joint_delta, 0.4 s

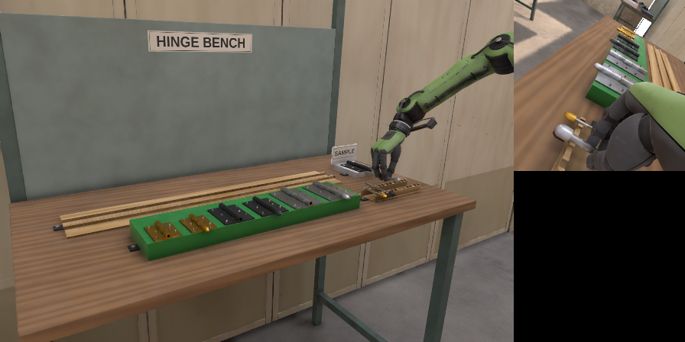R joints -44 117 84 38 91, 483 -425 63, -3 11 -99, 77 64 5, 3, tips 15 38 125, 24 56 125, 6 56 125, -10 43 56. Torso joints 651. Base. Camera 659 798 431, 17 -94 -29, -98 -18 2

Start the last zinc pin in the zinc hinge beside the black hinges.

R562506613336585497t501512496i499495498m499495498r500499501
